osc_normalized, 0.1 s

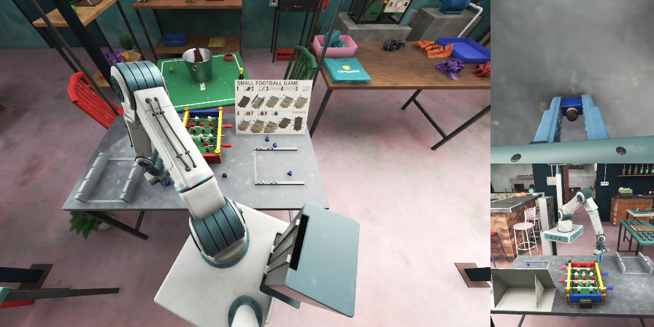R 471 -150 16, 0 0 -100, -45 -89 0, 22. Base. Head -67 56. Camera -49 84 811, 22 -51 -83, -92 -39 0

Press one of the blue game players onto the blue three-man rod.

[-0.001, -0.001, 0.017, 0.000, 0.000, 0.000, 0.79, 0.000, 0.000, 0.000, 0.000, 0.000]
